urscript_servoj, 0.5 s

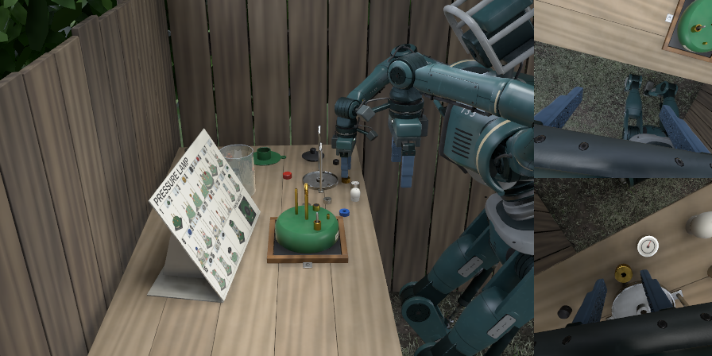R joints 101 71 -117 119 -95 73 -118, 373 -313 43, 0 0 -100, 24 97 0, 49. L joints -8 126 37 119 -46 93 -135, 314 273 332, 0 0 -100, 0 -100 0, 110. Torso joints 351. Base. Camera 536 1389 881, 5 -89 -45, -100 -3 -4
servoj([1.7584, 1.2324, -2.0495, 2.0809, -1.6598, 1.2786, -2.0522]) # right
rq_move(141) # right
servoj([-0.1382, 2.1936, 0.6473, 2.0822, -0.8111, 1.6149, -2.3594]) # left
rq_move(0) # left
set_torso([0.351])
set_base([0.000, 0.000, 0.0000])

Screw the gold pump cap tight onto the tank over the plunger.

servoj([1.7012, 1.2086, -2.0671, 2.0594, -1.7052, 1.2211, -2.0354]) # right
rq_move(171) # right
set_base([0.000, 0.000, 0.0003])
